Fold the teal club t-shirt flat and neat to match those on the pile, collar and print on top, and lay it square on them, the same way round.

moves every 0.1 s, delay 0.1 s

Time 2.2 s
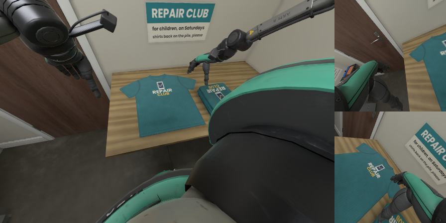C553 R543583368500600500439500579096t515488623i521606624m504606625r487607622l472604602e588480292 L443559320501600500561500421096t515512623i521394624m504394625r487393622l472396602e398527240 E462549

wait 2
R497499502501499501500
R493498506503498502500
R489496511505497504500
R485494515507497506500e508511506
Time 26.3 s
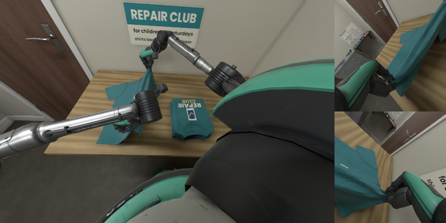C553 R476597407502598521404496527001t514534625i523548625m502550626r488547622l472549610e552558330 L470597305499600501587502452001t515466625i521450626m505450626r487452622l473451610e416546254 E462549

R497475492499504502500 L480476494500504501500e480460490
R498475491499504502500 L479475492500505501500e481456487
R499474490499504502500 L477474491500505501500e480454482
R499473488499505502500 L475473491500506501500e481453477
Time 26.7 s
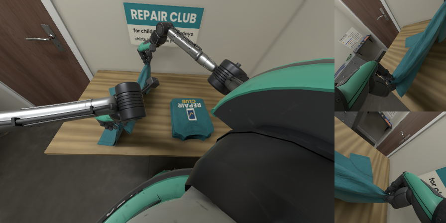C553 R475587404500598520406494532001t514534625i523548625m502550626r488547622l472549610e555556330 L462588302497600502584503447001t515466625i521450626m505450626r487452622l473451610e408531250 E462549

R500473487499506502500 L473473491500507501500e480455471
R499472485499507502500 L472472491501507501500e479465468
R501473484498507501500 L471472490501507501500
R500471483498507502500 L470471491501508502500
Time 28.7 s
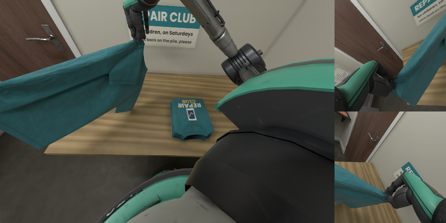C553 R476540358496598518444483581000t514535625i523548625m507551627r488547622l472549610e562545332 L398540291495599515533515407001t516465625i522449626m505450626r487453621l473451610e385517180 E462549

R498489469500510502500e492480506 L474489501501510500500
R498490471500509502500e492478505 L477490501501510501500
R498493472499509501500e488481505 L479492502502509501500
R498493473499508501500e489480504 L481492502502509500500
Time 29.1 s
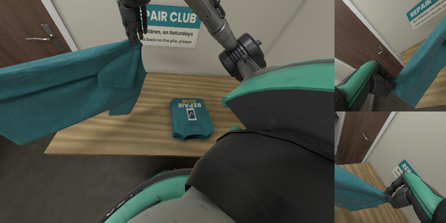C553 R475535346495598519456481588000t514535625i523548625m507551627r488547622l472549610e558538334 L388535291497599517519517403001t516465625i522449626m505450626r487453621l473451610e385518179 E462549

R497495473500507501500e492471502 L482495501501508500500
R497495475500507501500e498465501 L484495501501508500500
R498496477500507501500e500462499 L486496502502507500500
R498497480500506501500e497465497 L488497502501506500500
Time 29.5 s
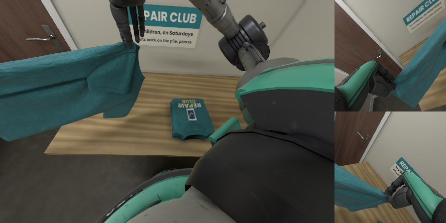C553 R474533335495598520466480592000t514535625i523548625m507551627r488547622l472549610e555528335 L381533292499598519508519402001t516465625i522449626m505450626r487453621l473451610e385519179 E462549

R497497482500505501500e497470497 L489497502501505501500e500500503
R498498485499504501500e496476496 L491498502501505501500
R498499487499503501500e495481496 L492499501501504500500
R499498492500502501500e497487497
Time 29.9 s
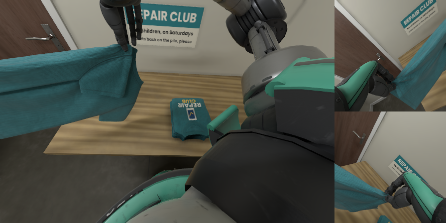C553 R473532328495598520474479594000t514535625i523548625m507551627r488547622l472549610e553515333 L376532293500598521500521402001t516465625i522449626m505450626r487453621l473451610e385519180 E462549

R500500496500501500500 L498499500500501500500
R501500500 L500500500
hold
hold
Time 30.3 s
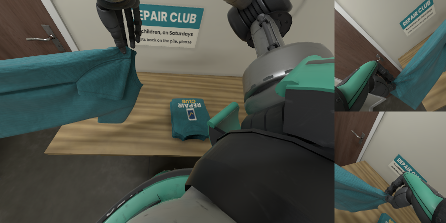C553 R473532326495598520476479595000t513535625i523548625m507551627r488547622l472549610e552512333 L375532293500598521498521402001t516465625i522449626m505450626r487453621l473451610e385519181 E462549

hold
hold
hold
hold
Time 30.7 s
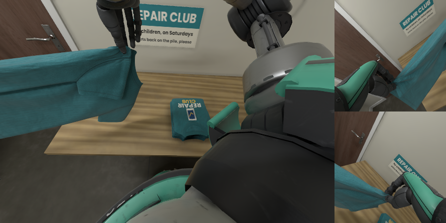C553 R473532326495598520476479595000t513535625i523548625m507551627r488547622l472549610e553512333 L375532293500598521498521402001t516465625i522449626m505450626r487453621l473451610e385519181 E462549

hold
B500504494
B500513483
B500524468
B501535454
B501543443
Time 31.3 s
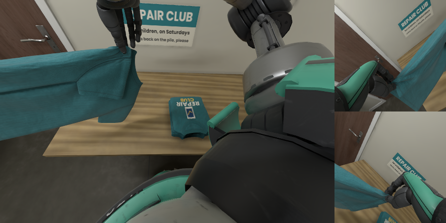C553 R472532326495598520476479595000t513535625i523548625m507551627r488547622l472549610e552512332 L375532293500598521498521402001t516465625i522449626m505450626r487453621l473451610e384519180 E462549

B502550434
B502554427
B503557422
B503558422
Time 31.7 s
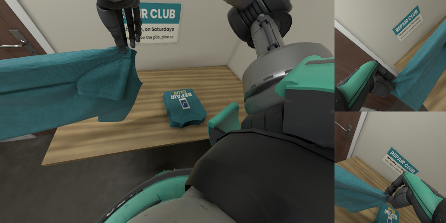C553 R473532326495598520476479595000t513535625i523548625m507551627r488547622l472549610e552512333 L375532293500598521498521402001t517465625i522449626m505450626r487453621l473451610e385519181 E462549

B503556424
B502553429
Ri496483492 B502547437
B501539447
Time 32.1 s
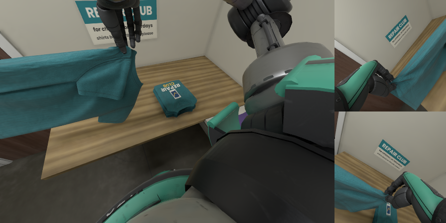C553 R473532326495598520476479595000t513535625i523548625m507552627r488547622l472549610e553512334 L375532293500598521498521402001t517465625i522449626m505450626r487453621l473451610e385519181 E462549

B501530459
B500520473
B500510487
hold
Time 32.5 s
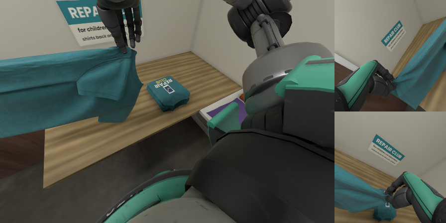C553 R473532326495598520476479595000t512535625i522548625m507552627r488547622l472549610e553512333 L375532293501598521498521402000t517465625i522449626m505450626r487453621l473451610e385519181 E462549

hold
hold
hold
hold
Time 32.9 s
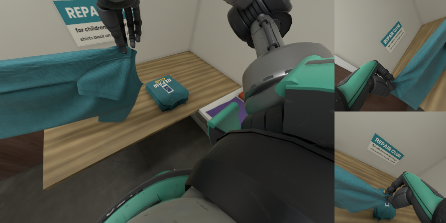C553 R473532326495598520476479595000t512535625i522548625m507552627r488547622l472549610e552512333 L375532293500598521498521402000t517465625i522449626m505450626r487453621l473451610e384519181 E462549

hold
E502500
E519500
E548500
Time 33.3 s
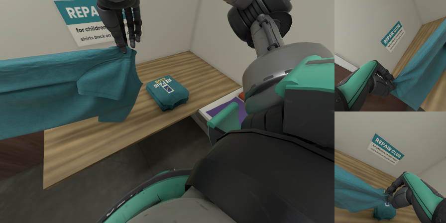C553 R473532326495598520476479595000t512535625i522548625m507552627r488547622l472549610e553512333 L375532293500598521498521402000t517465625i522449626m505450626r487453621l473451610e385519181 E462549

E580500
E600500
E600500
E578500
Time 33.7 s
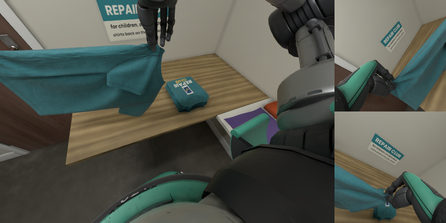C554 R497532330500598521500479598000t512535625i522548625m507552627r488547622l472549610e576512317 L394532322505598520474521406000t517465625i522449626m505450626r487453621l473451610e377519210 E476549

hold
hold
hold
hold
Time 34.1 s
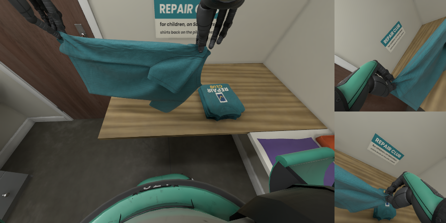C554 R524532327506598520525479594000t512535625i522548625m507552627r488547622l472549610e597512294 L422532346510598518450521416000t517465625i522449626m505450626r487453621l473451610e376518243 E491549

hold
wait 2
R501503501 L501503501
R502507503e504498496 L502507502
R503510504e508498494 L503510504
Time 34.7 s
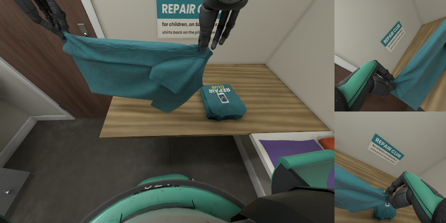C554 R525533327506598520526479594000t512535625i522548625m507552627r488547622l472549610e598512293 L423533347511598518450521416000t517465625i522449626m505450626r487453621l473451610e376519244 E491549

R504511505e506498494 L503511505
R504512506e506498494 L504512506
R504513508e508497493 L504512507
R504514508 L504514508
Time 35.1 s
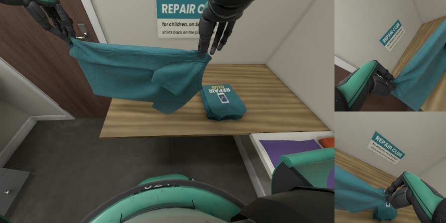C554 R526537330506598520526479594000t512535625i522548625m507552627r488547622l472549610e600511291 L425537349511598518450521416000t517465625i522449626m505450626r487453621l473451610e377519245 E491549

R505514509 L503514509
R505515511 L504515511m500509495
R505514513501500500500 L504515513
R504514515 L504514515501500499500
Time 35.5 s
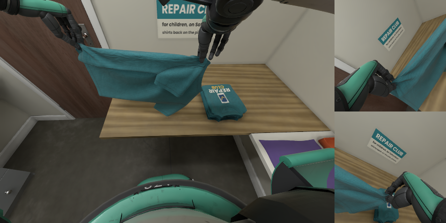C554 R528543334506598520526479594000t512535625i522548625m507552627r488547622l472549610e602513290 L426543353511598518450521416000t517465625i522449626m504450626r487453621l473451610e377521248 E491549

R504514517501500500500 L503513517502499499500
R504513519502500500500 L503513519
R503513521 L503513521502500500500
R503513522502500500500 L503514522
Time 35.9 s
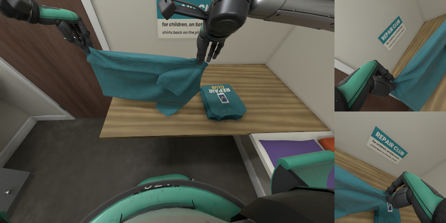C554 R529549341506597522526477594000t512535625i522548625m507552627r488547622l472549610e603516289 L428549360511597519451522416000t517465625i522449626m504450626r487453621l473451610e379522252 E491549

R503515522 L503514522502500499500
R504515521502500500500e499504501 L503515521
R504515520502500499500 L503515521502500499500
R504515520503500499500 L503515521502500499500e509504514
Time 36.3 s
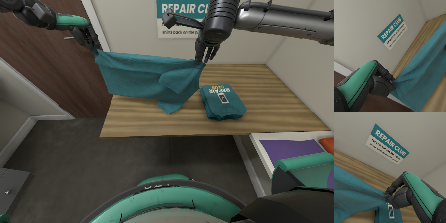C554 R531555349507597524526476593000t512535625i522548625m507552627r488547622l472549610e603519290 L429555369513597521450524417000t517465625i522449626m504450626r487453621l473451610e383524259 E491549

R504516520 L503515521e510503514
R504516521502500500500e498511503 L504515520502500499500
R504515520502500500500 L504516520502500499500
R504516519502500500500 L503515520503499499500
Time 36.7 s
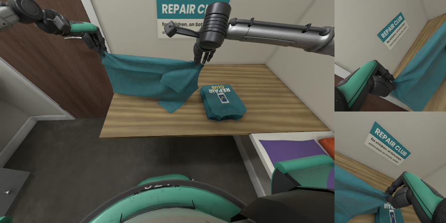C554 R532562358508596526526473593000t512535625i522548625m507552627r488547622l472549610e603522291 L431561377514596523451527417000t517465625i522449626m504450626r487453621l473451610e387526265 E491549

R504514519503500500500 L503515520
R503515519 L503514519502500499500
R503514518502500500500 L503514518502500499500
R503513517502500499500 L503514517502500499500
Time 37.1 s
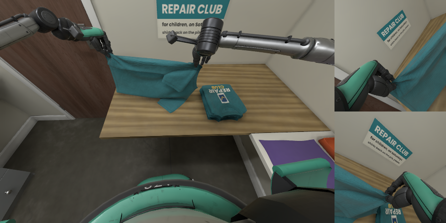C554 R534568366508596528526471592000t512535625i522548625m507552627r488547622l472549610e602525292 L432568385516595525451530418000t517465625i522449626m504450626r487453621l473451610e392530271 E491549

R503512516 L503512517
R503512515502500500500 L503512515502500500500
R503512515502500500500 L502511515
R503511513 L502511513502500499500
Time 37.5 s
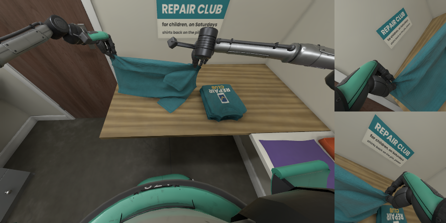C554 R535573372509595531525468591000t512535625i522548625m507552627r488547622l472549610e600528294 L434573391516595527451532419000t517465625i522449626m504450626r487453621l473451610e398534276 E491549

R503510512 L502509513
R502508511501500500500e496500503 L501509511
R502508510502500500500 L502507510501500500500
R502507508 L501506509
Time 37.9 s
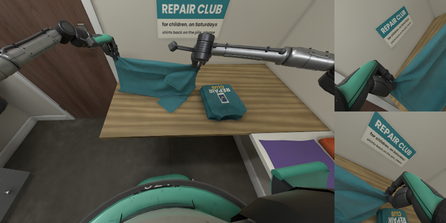C554 R536577377509594532525467591000t512535625i522548625m507552627r488547622l472549610e599529295 L435577397517594528452533419000t517465625i522449626m504450626r487453621l473451610e403537280 E491549

R502506506 L501505507501500500500
R501503504 L501503504
L500501501501499500500
hold
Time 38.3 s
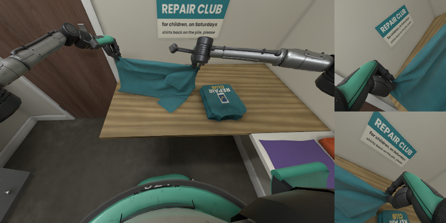C554 R537579380509594533525466591000t512535625i522548625m507552627r488547622l472549610e598530295 L435579399517594529452534419000t517465625i522449626m504450626r487453621l473451610e407538283 E491549

L499499500
hold
hold
hold
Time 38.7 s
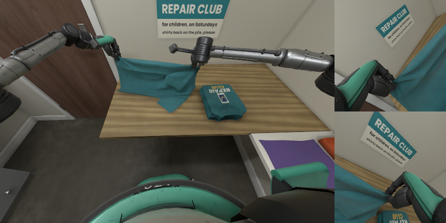C554 R537579380509594533525466591000t512535625i522548625m507552627r488547622l472549610e598530296 L435579399517594530452534419000t517465625i522449626m504450626r487453621l473451610e407538283 E491549

hold
hold
R500498499 L500499499
hold
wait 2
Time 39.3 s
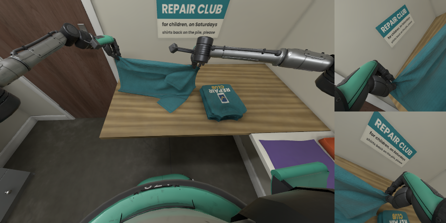C554 R536579380509594533525466591000t512535625i522548625m507552627r488547622l472549610e598530295 L435579399517594530452534419000t517465625i522449626m504450626r487453621l473451610e407538283 E491549

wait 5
R501503500501500500500 L500502500
R500506500501499499500 L500505501500499499500
R500510500501499499500 L500509502501498499500
R500511500502499499500 L500510502502497499500
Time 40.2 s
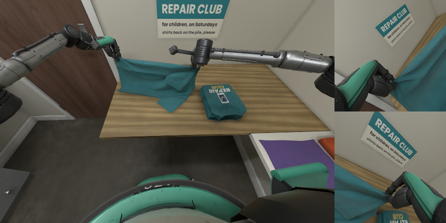C554 R536580380509594534524465590000t512535625i522548625m507552627r488547622l472549610e598530295 L435580399518594530453535419000t517465625i522449626m504450626r487453621l473451610e407539283 E491549

R500512499502498500500 L500512500502496499500
R500513498502498500500 L499512499502496499500
R499514497503499499500 L499514498502498499500
R499514495503500499500 L499515496503499499500e494507495
